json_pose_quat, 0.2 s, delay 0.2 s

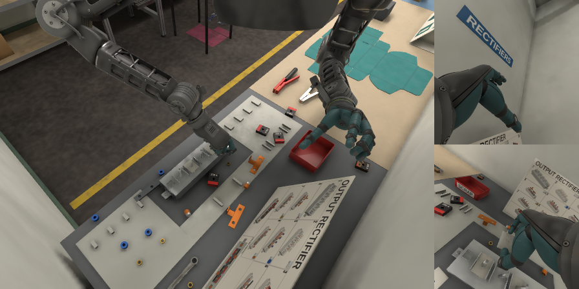R 285 -120 101, -9 6 -99, 52 86 1, 25, tips 16 19 107, 16 73 108, 6 45 63, -11 43 56. L 460 93 395, 77 -62 -15, -50 -44 -75, 96, tips 15 12 123, 21 -106 124, 4 -106 125, -13 -107 122. Base. Camera 773 -110 805, -58 -2 -81, -7 100 3
{"right": {"position": [0.285, -0.120, 0.101], "rotation": [0.052, -0.267, -0.962, -0.018], "gripper": 0.025, "thumb": [0.016, 0.019, 0.107], "index": [0.016, 0.073, 0.108], "middle": [0.006, 0.045, 0.063], "ring": [-0.011, 0.043, 0.056]}, "left": {"position": [0.460, 0.093, 0.395], "rotation": [0.059, -0.548, 0.525, -0.648], "gripper": 0.096, "thumb": [0.015, 0.012, 0.123], "index": [0.021, -0.106, 0.124], "middle": [0.004, -0.106, 0.125], "ring": [-0.013, -0.107, 0.122]}, "base": [0.000, 0.000, 0.000]}

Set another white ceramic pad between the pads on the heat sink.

{"right": {"position": [0.283, -0.177, 0.099], "rotation": [0.052, -0.317, -0.947, -0.021], "gripper": 0.009, "thumb": [0.016, 0.024, 0.106], "index": [0.017, 0.069, 0.106]}, "left": {"rotation": [0.060, -0.548, 0.525, -0.648]}}
